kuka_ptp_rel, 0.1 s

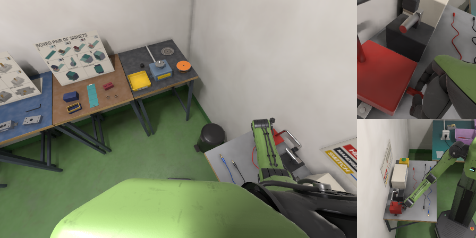R joints 11 25 61 -88 149, 392 -465 34, 30 -12 -95, -86 -47 -21, 1, tips 16 35 106, 18 56 109, 6 45 63, -10 43 55. Torso joints 936. Base. Camera 114 6 823, 49 2 -87, 4 -100 0

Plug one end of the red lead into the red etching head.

PTP_REL {A1 0.19, A2 0.08, A3 -0.31, A4 0.15, A5 -0.10}
GRIP(0.0)
